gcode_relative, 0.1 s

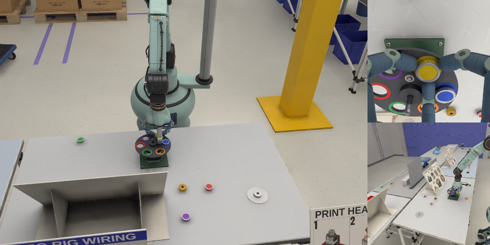R 364 0 73, 0 0 -100, 39 92 0, 31, tips 0 -25 131, 20 10 131, -20 11 131. Base. Camera 1454 64 990, -79 2 -61, 1 100 2

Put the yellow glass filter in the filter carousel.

G91 G1 X0.0 Y0.0 Z0.7 A0.0 B0.0 C0.0 S35.6
